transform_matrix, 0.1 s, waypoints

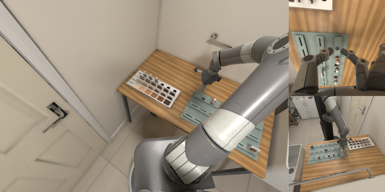R 531 -310 152, 6 -5 -100, 77 -63 8, 21, tips 0 -23 175, 30 125 157, 0 21 178, -30 124 157. Base. Camera 10 150 893, 55 -5 -84, -9 -100 0
matrix: 0.630 0.774 0.062 0.531 0.776 -0.628 -0.049 -0.310 0.001 0.080 -0.997 0.152; gripper: 0.021; thumb: 0.000 -0.023 0.175; index: 0.030 0.125 0.157; middle: 0.000 0.021 0.178; ring: -0.030 0.124 0.157
base: 0.000 0.000 0.000

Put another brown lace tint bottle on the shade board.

matrix: 0.634 0.772 0.049 0.488 0.773 -0.632 -0.043 -0.380 -0.002 0.065 -0.998 0.138
base: 0.000 0.000 -0.001
